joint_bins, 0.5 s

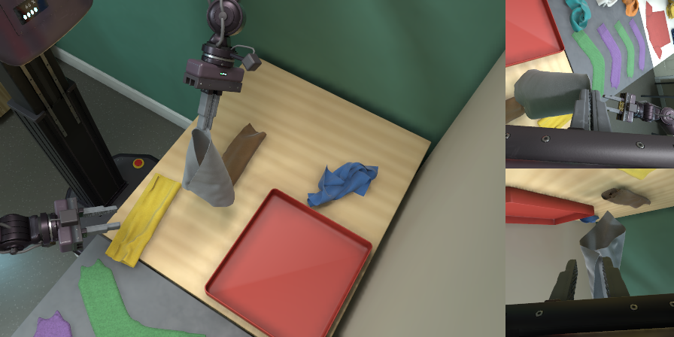R joints -36 24 12 98 -53 20 -3, 345 -200 980, 61 74 -29, -77 64 0, 32. L joints 105 49 -115 116 -29 10 -41, 475 13 1209, 17 -68 -72, -42 -71 57, 2. Torso joints 947. Base. Camera 817 -381 1957, -24 42 -88, 85 53 2

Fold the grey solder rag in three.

137 127 124 123 122 126 125 73 129 115 127 103 125 167 100 0 128 128 128 128
